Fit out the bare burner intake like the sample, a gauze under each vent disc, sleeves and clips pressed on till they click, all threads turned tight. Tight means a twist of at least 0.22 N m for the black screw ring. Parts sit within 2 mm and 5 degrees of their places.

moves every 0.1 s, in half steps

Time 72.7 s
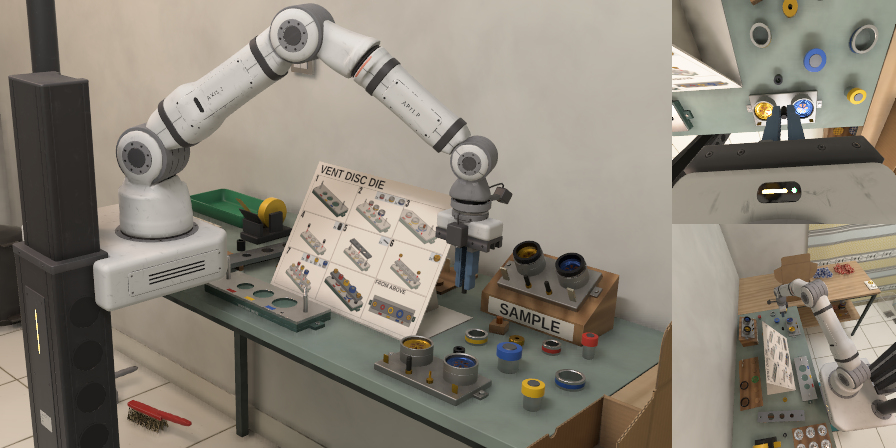C518 R557648611500600500572500430009e484541641

R443556420
R446562423
R453572432
R462576446500502500500
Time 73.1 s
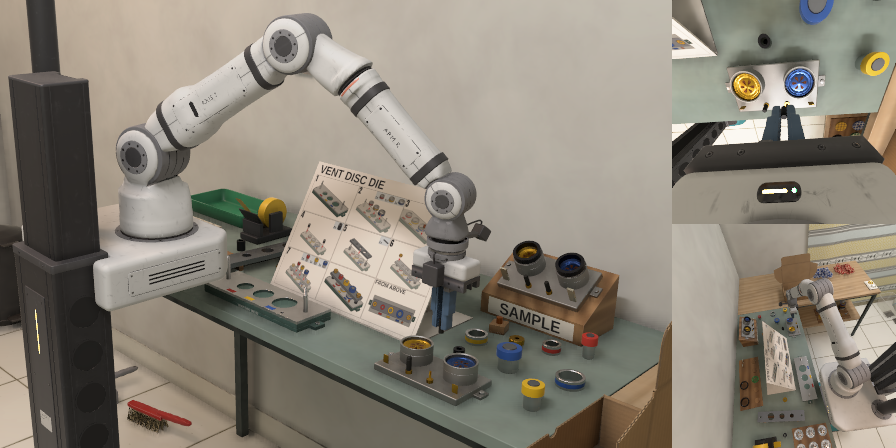C518 R546661595500600500572500430009e483545631

R476570468
R489554486
R499530498
hold
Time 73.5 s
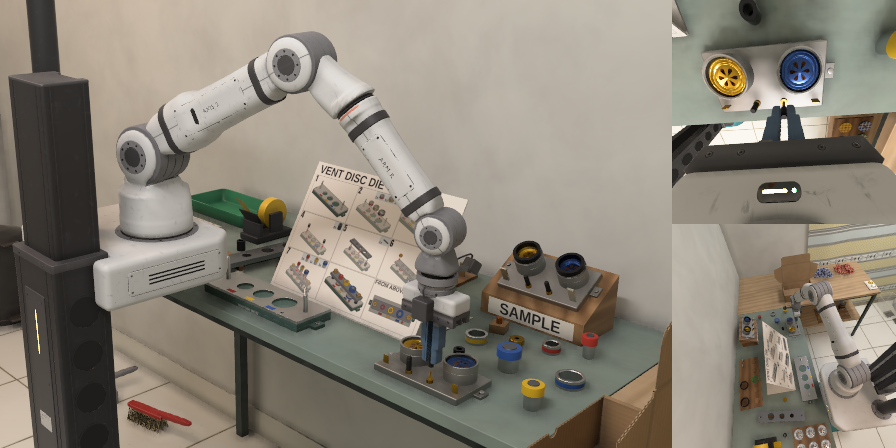C518 R543673591499600500571501430009e485551626

hold
hold
R498504501
R497508500
R497514500
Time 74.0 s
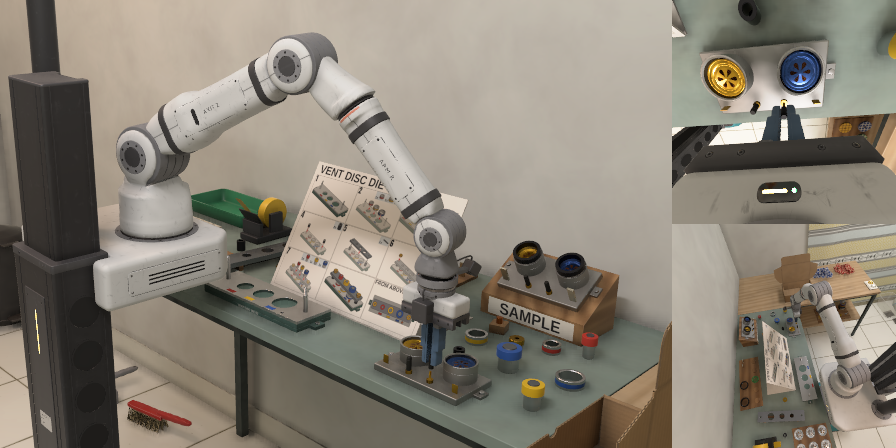C518 R543673591500600500571500430009e485552626

R500516500
R500512500
hold
R500500500
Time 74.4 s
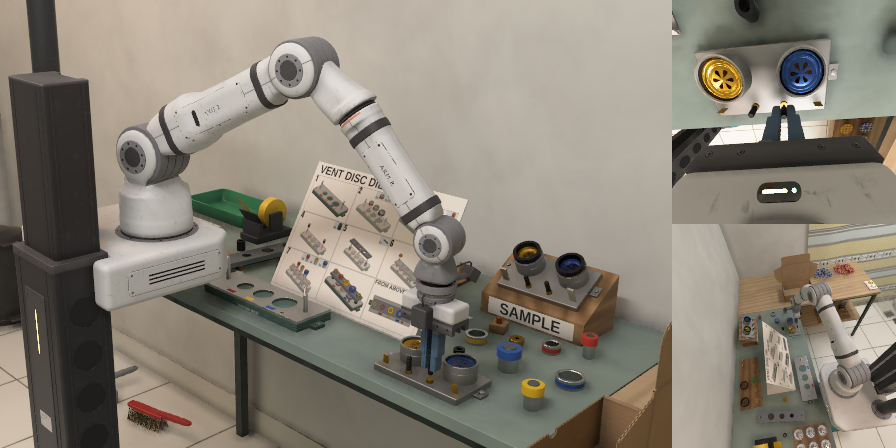C518 R543676591499600500571501430009e486553625

hold
hold
R500502500
R500506500
R500510500
